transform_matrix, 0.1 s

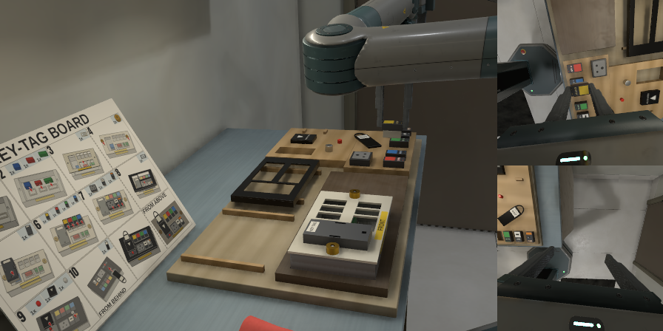R 476 -332 216, 0 0 -100, 0 -100 0, 128. L 450 64 129, 1 0 -100, 99 12 1, 45. Base. Camera 210 1177 469, 46 -81 -36, -88 -46 -7
right matrix: 1.000 -0.001 -0.002 0.476 -0.001 -1.000 0.002 -0.332 -0.002 -0.002 -1.000 0.216; gripper: 0.128
left matrix: -0.122 0.992 0.010 0.450 0.993 0.122 -0.002 0.064 -0.003 0.010 -1.000 0.129; gripper: 0.045
base: 0.000 0.000 0.000

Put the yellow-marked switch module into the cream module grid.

right matrix: 1.000 -0.001 -0.002 0.476 -0.001 -1.000 0.001 -0.331 -0.002 -0.001 -1.000 0.216
left matrix: -0.123 0.992 0.005 0.454 0.992 0.123 0.003 0.151 0.002 0.005 -1.000 0.139; gripper: 0.031
